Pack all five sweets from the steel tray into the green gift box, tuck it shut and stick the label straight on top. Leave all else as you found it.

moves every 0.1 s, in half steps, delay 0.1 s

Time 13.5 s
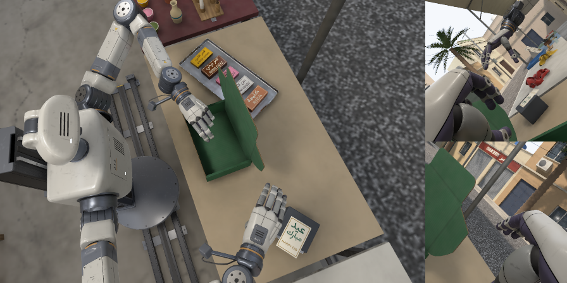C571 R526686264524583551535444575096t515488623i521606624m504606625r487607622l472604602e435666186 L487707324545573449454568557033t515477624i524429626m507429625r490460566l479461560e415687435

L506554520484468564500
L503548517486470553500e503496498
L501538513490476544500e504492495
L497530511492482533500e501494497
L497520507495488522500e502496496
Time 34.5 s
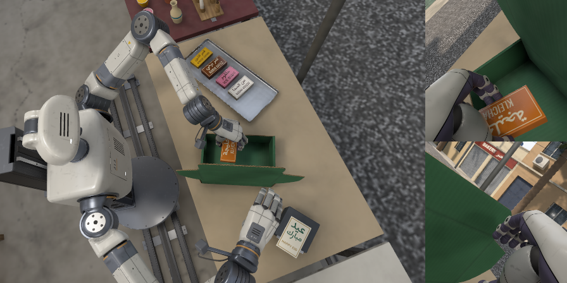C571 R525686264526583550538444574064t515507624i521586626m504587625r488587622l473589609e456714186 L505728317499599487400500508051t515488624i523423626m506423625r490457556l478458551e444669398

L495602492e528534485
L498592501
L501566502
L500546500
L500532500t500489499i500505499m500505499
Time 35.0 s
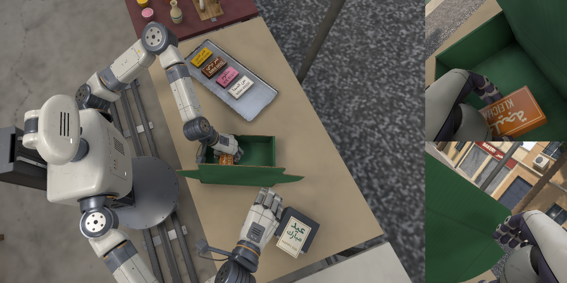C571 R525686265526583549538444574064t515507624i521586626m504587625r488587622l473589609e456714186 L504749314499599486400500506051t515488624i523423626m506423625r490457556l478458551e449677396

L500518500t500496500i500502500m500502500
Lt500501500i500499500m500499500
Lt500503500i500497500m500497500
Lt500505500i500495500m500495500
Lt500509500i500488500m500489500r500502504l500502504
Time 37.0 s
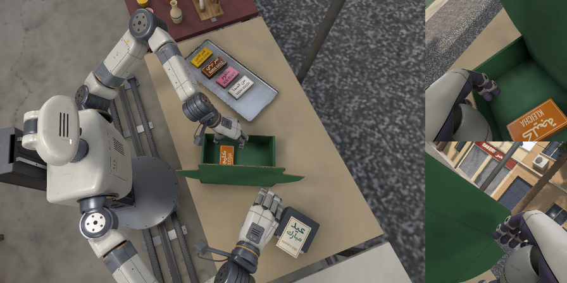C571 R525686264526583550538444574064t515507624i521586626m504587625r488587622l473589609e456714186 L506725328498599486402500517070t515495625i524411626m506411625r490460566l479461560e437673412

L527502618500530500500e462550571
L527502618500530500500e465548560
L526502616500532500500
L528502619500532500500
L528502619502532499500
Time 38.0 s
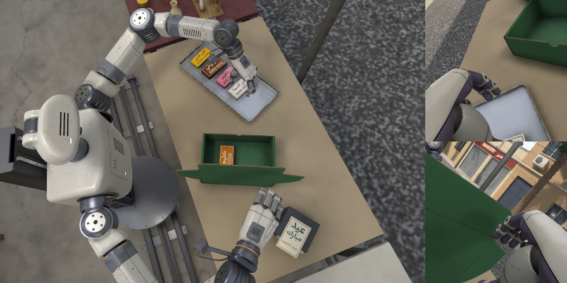C571 R525686265526583550538444574064t515507624i521586626m504587625r488587622l473589609e456714186 L519726387491599489423500564070t515495625i524411626m506411625r490460566l479461560e429694428

L514554555502516499500
L506546525
L502528506
hold
L499502498
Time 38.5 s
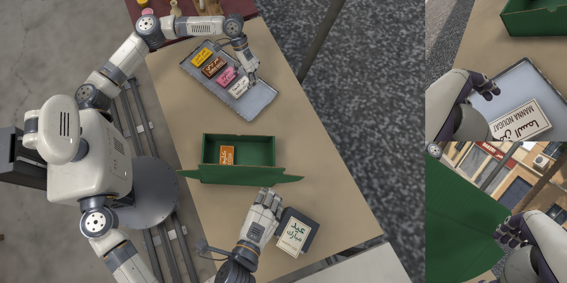C571 R525686265526583549538444574064t515507624i521586626m504587625r488587622l473589609e456714186 L521736397490599490430501571070t515495625i524411626m506411625r490460566l479461560e431699428

hold
hold
L500520500
L497542499
L497558499
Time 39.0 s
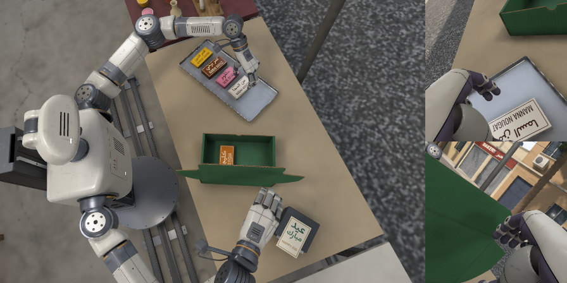C571 R525686265526583550538444574064t515507624i521586626m504587625r488587622l473589609e456714186 L521739397491599490430500571070t515495625i524411626m506411625r490460566l479461560e430701429

L497560499
L497552499
L500542500e501512502
L500524500
hold
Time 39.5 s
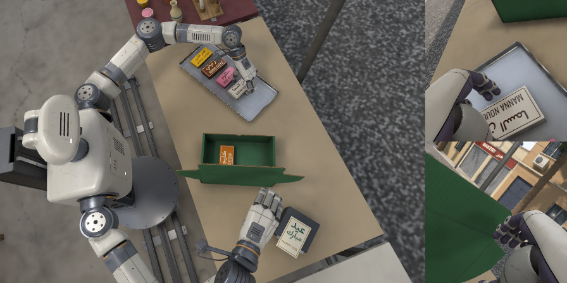C571 R525686265526583550538444574064t515507624i521586626m504587625r488587622l473589609e456714186 L521750397490599490430500571070t515495625i524411626m506411625r490460566l479461560e430705430

hold
Lt500495500i500503500m500505500
hold
Li500503500m500505500
Lt500496500i500503500m500505500
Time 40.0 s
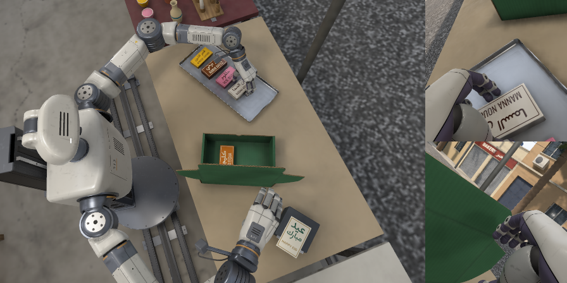C571 R525686265526583550538444574064t515507624i521586626m504587625r488587622l473589609e456714186 L521752397491599490430500571062t515492625i524413626m506416625r490460566l479461560e430705430

Lt500496500i500504500m500505500
Lt500496500m500505500
Lt500496500i500504500m500505500
Lt500501500i500504500m501500500
Li500504500
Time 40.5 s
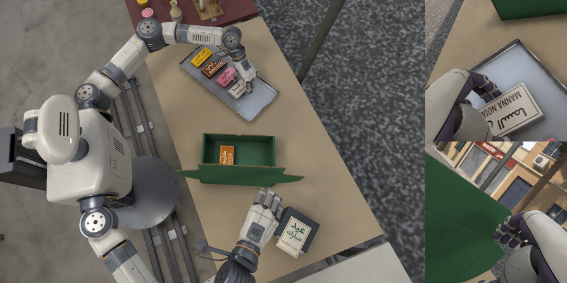C571 R525686265526583550538444574064t515507624i521586626m504587625r488587622l473589609e456714186 L521752397491599490430500571054t515489625i524419626m506421626r490460566l479461560e430705430

Li500505500m500499500
Li500505500
Lt500496500i500502500m499502500
Lt500490499i500502499m500505499r500500498l500499498
Lt501485499i499504499m500507499r500500497l501500497
Li499506499
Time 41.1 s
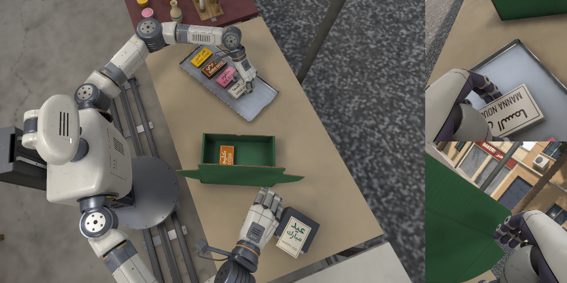C571 R525686265526583550538444574064t515507624i521586626m504587625r488587622l473589609e456714186 L521752397491599490430500571052t515489624i524421626m506421625r490460565l479461559e430705430

Lt501486499i499508499m500508498r500500497l501500497
L500498500r500500497
L500484500l500500497
L500468500r500500497l500500498
L502448499
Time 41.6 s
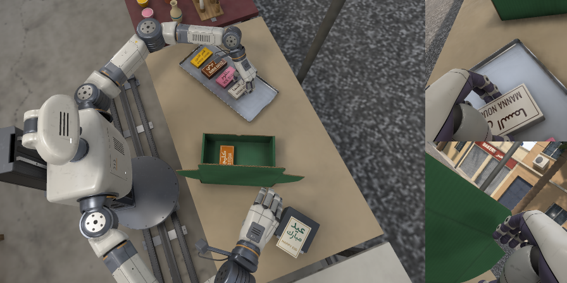C571 R525686265526583549538444574064t515507624i521586626m504587625r488587622l473589609e456714186 L521750397490599490430500571050t515488625i524422625m506422625r490460561l479461555e430705430

L501440497r500499497l500499498
L499446498
L498460501
L501478502r499499498l500499499
hold
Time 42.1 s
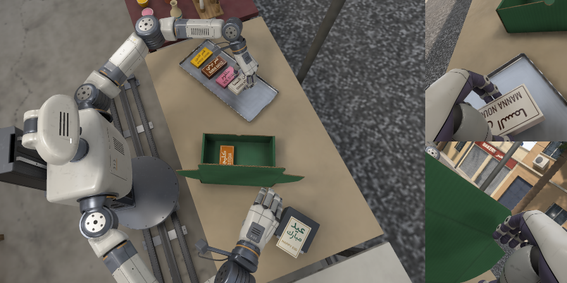C571 R525686265526583550538444574064t515507624i521586626m504587625r488587622l473589609e456714186 L521738397491599490430500571050t515488625i524422625m506422625r490459558l479460552e430700429

L500498500
Lr500498499l500499499
hold
L500488496
L500472486
L501452464500496500500e506472491
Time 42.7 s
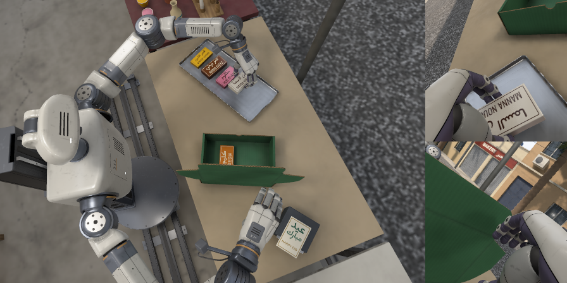C571 R525686265526583549538444574064t515507624i521586626m504587625r488587622l473589609e456714186 L521736396491599490430500571050t515488625i524422625m506422625r490457556l478458551e430700429

L502438440501492502500e503460486
L503442415500484500500e505456485
L504460398500478500500
L503478389500472500500
L504488386500470500500
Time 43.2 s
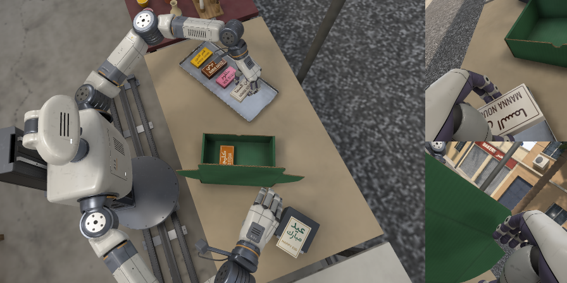C571 R525686265526583550538444574064t515507624i521586626m504587625r488587622l473589609e456714186 L522725378491599489422500562050t515488625i524422625m506422625r490457556l478458551e432692426

L503494385500468500500e520460468
L503496385500468500500e524454459
L505496384500468500500e527452450
L505498384499468498500e533452439
L504498386499468498500e535452431
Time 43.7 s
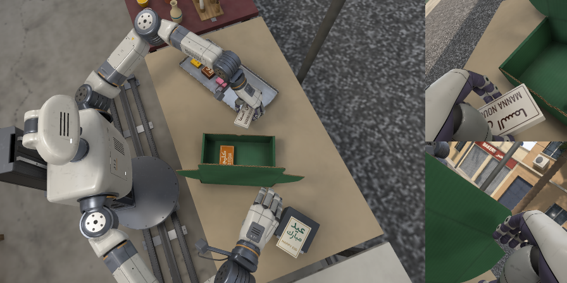C571 R525686265526583549538444574064t515507624i521586626m504587625r488587622l473589609e456714186 L523724346495599488407500536050t515488625i524422625m506422625r490457556l478458551e439680414

L503498385500468500500e534452419
L503496385498468501500e535454409
L505498384500468500500e533458399
L504520401500472500500e531474410
L503558430500480500500e529500434
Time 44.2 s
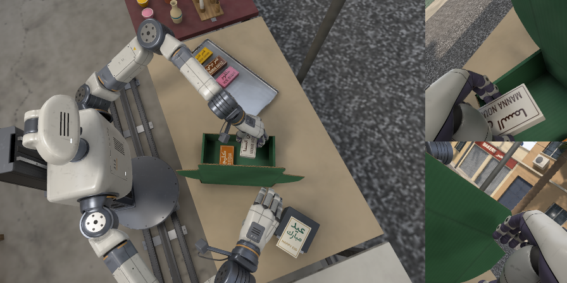C571 R525686265526583549538444574064t515507624i521586626m504587625r488587622l473589609e456714186 L524724320498599487401500513050t515488625i524422625m506422625r490457556l478458551e446671396

L502588461497488499500e527522464
L500604486e523532483
L501596497500498500500
L500574500
L500550500
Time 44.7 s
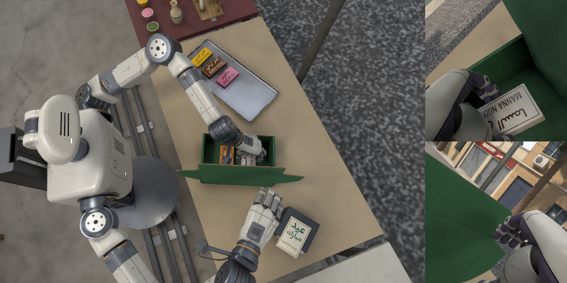C571 R525686265526583549538444574064t515507624i521586626m504587625r488587622l473589609e456714186 L525747313499599487400500505050t515488625i524422625m506422625r490457556l478458551e453676386

L498536501
L499524503t500493500i500503500m500503500
Lt500499500i500501500m500501500
Lt500502500i500498500m500498500
Lt500504500i500496500m500496500
Lt500509500i500489500m500489500r500501502l500501501
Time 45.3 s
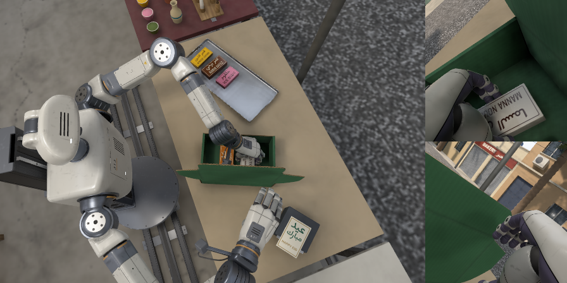C571 R525686265526583550538444574064t515507624i521586626m504587625r488587622l473589609e456714186 L525752313499599487400500505054t515490625i524421625m506421625r490457556l478458551e454679386

Lr500503503l501503503
Lt500503500i500494500m500494500r500501505l501502505
Lr500501503
Lr500500502l500500502
Lr500499504l500499503
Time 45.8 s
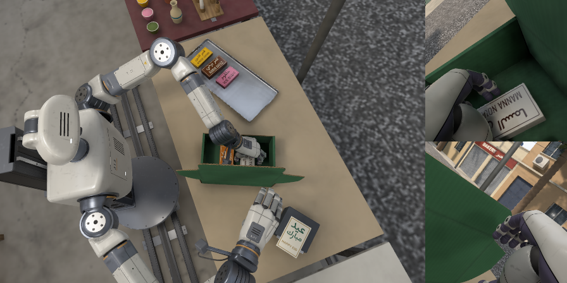C571 R525686265526583550538444574064t515507624i521586626m504587625r488587622l473589609e456714186 L525752313499599487400500505070t515496625i524411626m506411625r490459561l479461555e454679386

L500490500r500500504
L500470500
L500444500t500498500i500501500m500502500r500501502l501501502e488474503
L500420500t500494500i500503500m500504500r500501500l501501500e482464502
L498404501t500499500i500501500m500501500r500501501l500501501e479460504
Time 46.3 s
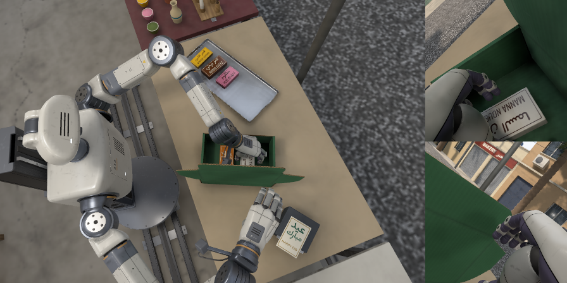C571 R525686265526583550538444574064t515507624i521586626m504587625r488587622l473589609e456714186 L525745313499599487400500505068t515495625i524412626m506412625r490459565l479460559e452675387

L499396506500502500500m500499500e476462508
L495410529500506500500i500499500l500500501e473472531
L489444569500514500500i500499500e466490566
L482478599500520500500e460510594
L481494613498522501500e456524603
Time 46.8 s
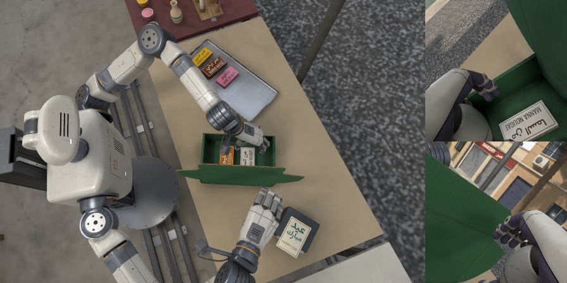C571 R525686264526583550538444574064t515507624i521586626m504587625r488587622l473589609e456714186 L523725322499599487401500511067t515494625i524412626m506412625r490460566l479461559e445670398

L480500612498522501500e455532597
L480502612500522500500e452536592
L479504610500524500500e451540583
L480502612501524502500e451542576
L480502612501522502500e450542567
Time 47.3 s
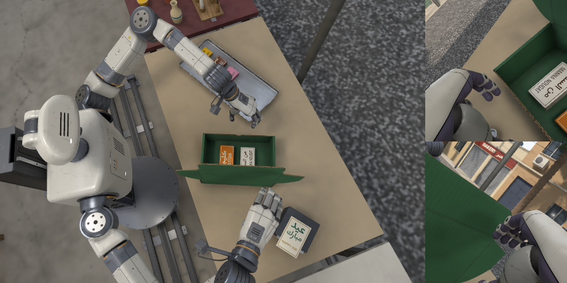C571 R525686265526583550538444574064t515507624i521586626m504587625r488587622l473589609e456714186 L518725347497599487404501528067t515494625i524412626m506412625r490460566l479461559e435677416

L480502612500522500500e452540559
L479502613500524500500e450538553
L480500612500524500500
L480502612500522500500
L482502611501522502500
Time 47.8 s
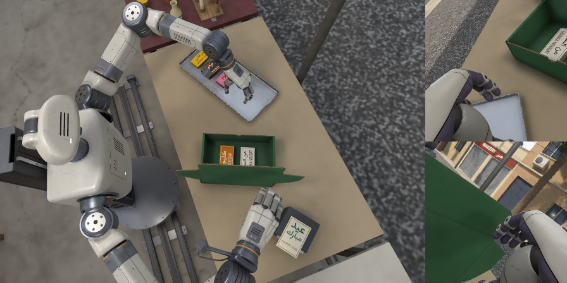C571 R525686265526583550538444574064t515507624i521586626m504587625r488587622l473589609e456714186 L512725377494599487412501548067t515494625i524412626m506412625r490460566l479461559e421689433

L480504612501522502500e472524523
L479504610500524500500e474520519
L481518602500522500500e481522514
L484536588502518499500e489526512
L489552566503514501500e494528509
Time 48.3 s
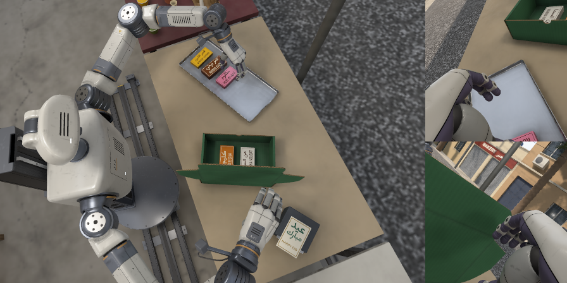C571 R525686265526583550538444574064t515507624i521586626m504587625r488587622l473589609e456714186 L507727404491599489423501564067t515494625i524412626m506412625r490460566l479461559e415695437

L494550535e497522507
L497536511e498512504
L500518500500500500500
hold
hold
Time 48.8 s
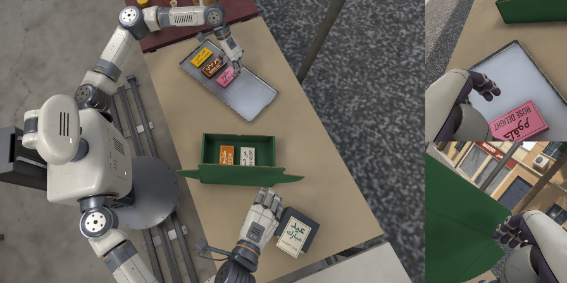C571 R525686265526583550538444574064t515507624i521586626m504587625r488587622l473589609e456714186 L506736411491599490426500567067t515494625i524412626m506412625r490460566l479461559e414698438

hold
L498520501
L498542501
L497558502
L499558503
L498554501
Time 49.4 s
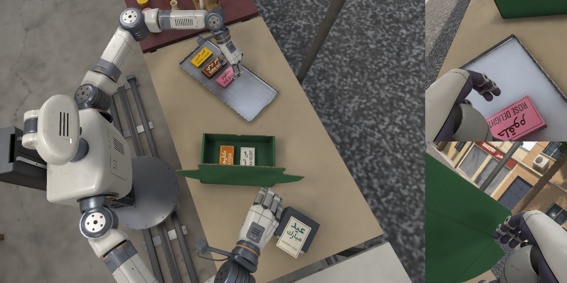C571 R525686265526583549538444574064t515507624i521586626m504587625r488587622l473589609e456714186 L506744411491599490426500567067t515494625i524412626m506412625r490460566l479461559e413702439

L500544500
L500524500
L500510500500498500500
hold
Lt500497500i500504500m500505500
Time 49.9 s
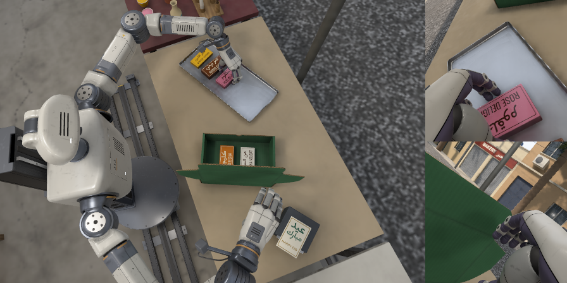C571 R525686265526583549538444574064t515507624i521586626m504587625r488587622l473589609e456714186 L506752411491599490426500567067t515494625i524412626m506412625r490460566l479461559e413705439

hold
Lt500497500i500504500m500505500
Lt500497500i500505500m500505500
Lt500497500m500505500
Lt500497500i500505500m500505500
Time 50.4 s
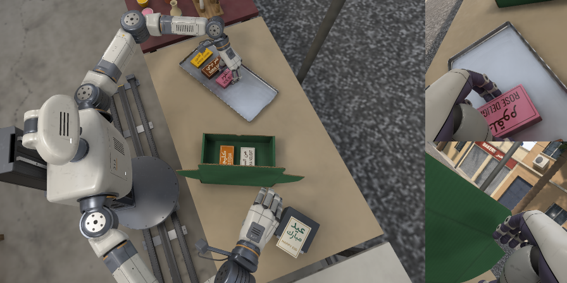C571 R525686265526583550538444574064t515507624i521586626m504587625r488587622l473589609e456714186 L506752411491599490425500567057t515491625i524418626m506419626r490460566l479461559e413705439

Lt500496500i500505500m500502500
Lt500496500i500505500m500499500
Lt500500499i500501500m500501500
Lt500495499i500502499m500504499
Lt500490499i499505499m500506498r500500497l500500497
Lt501486499i499506499m500507498l501500497
L500498500r500500497
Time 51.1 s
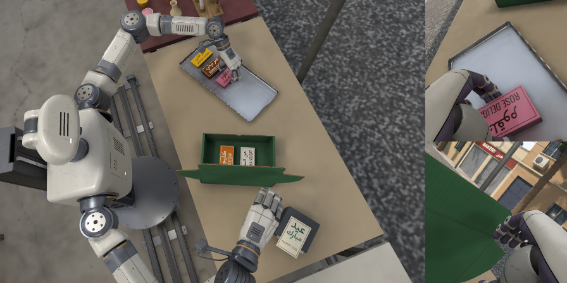C571 R525686265526583550538444574064t515507624i521586626m504587625r488587622l473589609e456714186 L506752411491599490425500567051t515488624i524422625m506422625r490460564l479461557e413705439

Lt501486499i500507500m500507499r500500497l501499498
L500496500r500500497l501499498
L500484500l500500498e502490499
L500468500i499507499r500500497l500500498e503482498
L500450500e501476497
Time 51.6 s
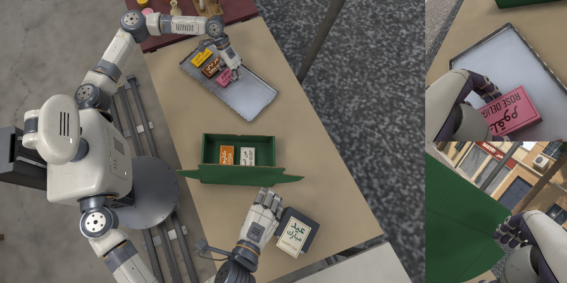C571 R525686265526583549538444574064t515507624i521586626m504587625r488587622l473589609e456714186 L506749411491599490425500567050t515487624i524423626m507422625r490460560l479460554e413703439

L500440500r500499497l500499498
L500444500
L499460498
L500480500r499499499l500499499
L500492500
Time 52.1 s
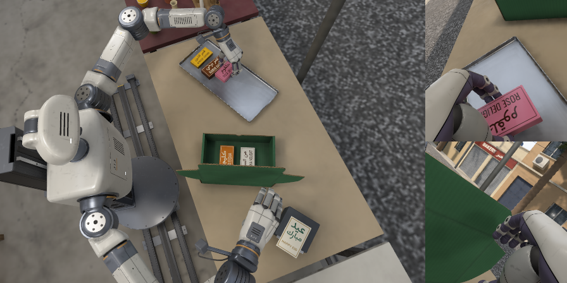C571 R525686265526583550538444574064t515507624i521586626m504587625r488587622l473589609e456714186 L506738411491599490425500567050t515488624i524423626m507423625r490459557l479459552e413699439

hold
Lr500498499l500499499
hold
L498490494
L499470484
L499450461500498500500
L498436433500492500500
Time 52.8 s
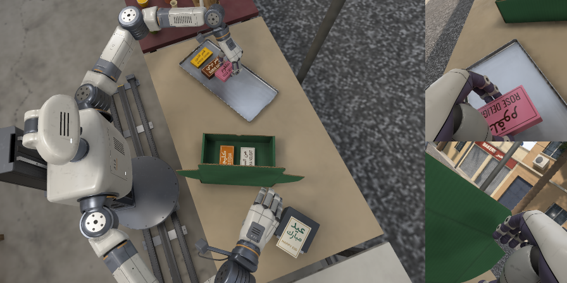C571 R525686265526583549538444574064t515507624i521586626m504587625r488587622l473589609e456714186 L506735409491599490425500566050t515488624i524423626m507423625r490457556l478458551e414697438

L496442408500486500500e502464492
L496460392500480500500e504464491
L498480383500476500500e507468489
L497492379500474500500e514468484
L497496379500474500500e526466477
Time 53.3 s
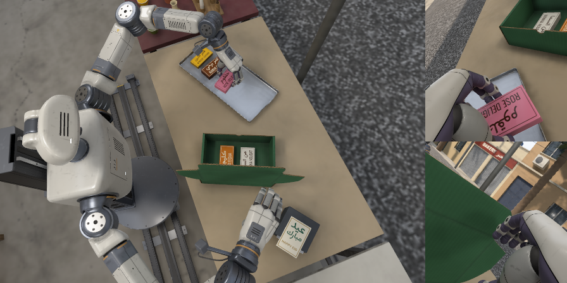C571 R525686265526583549538444574064t515507624i521586626m504587625r488587622l473589609e456714186 L505724385493599489416500555050t515488624i524423626m507423625r490457556l478458551e416689435

L496496377500474500500e531462471
L496496377498474501500e538456462
L494496378497474499500e541450453
L495498380499472498500e546446442
L496498377500472500500e552444432
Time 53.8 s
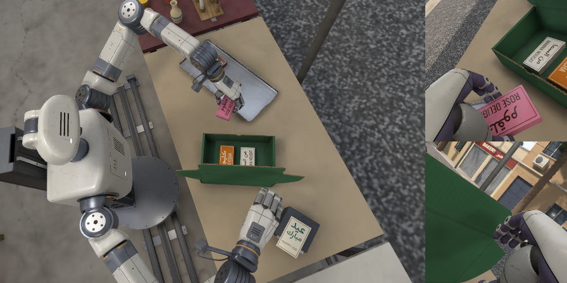C571 R525686265526583549538444574064t515507624i521586626m504587625r488587622l473589609e456714186 L504724354495599487406500535050t515488624i524423626m507423625r490457556l478458551e425678425

L496496377500474500500e554446421
L497496379498474501500e552448410
L495502380497474499500
L496512384500474500500
L496540408500478500500
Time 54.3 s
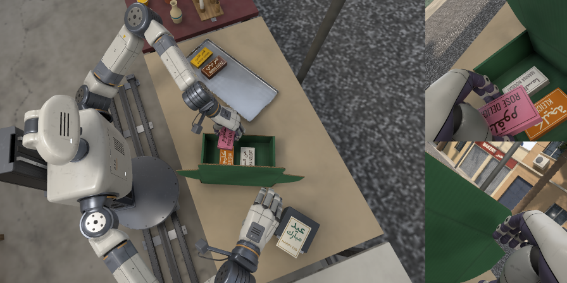C571 R525686265526583549538444574064t515507624i521586626m504587625r488587622l473589609e456714186 L504724324498599486401500513050t515488624i524423626m507423625r490457556l478458551e439666403

L499576446e539508445
L501594483e530526476
L500582500
L499558503
L497540499
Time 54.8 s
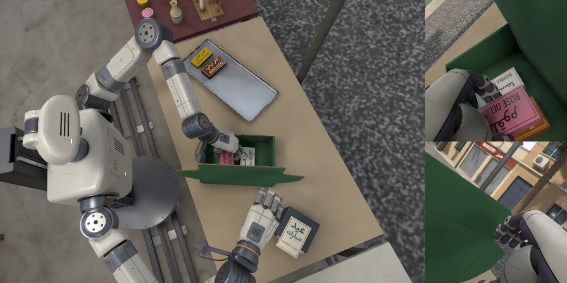C571 R525686265526583549538444574064t515507624i521586626m504587625r488587622l473589609e456714186 L504741314499599486400500506050t515488624i524423626m507423625r490457556l478458551e446670395

L499524498t500493500i500503500m500503500
L500512500500498500500t501500500i500501500m500501500
Lt500502500i500498500m500498500
Lt500504500i500496500m500496500
Lt500508500i500489500m500489500r500501502l500501501
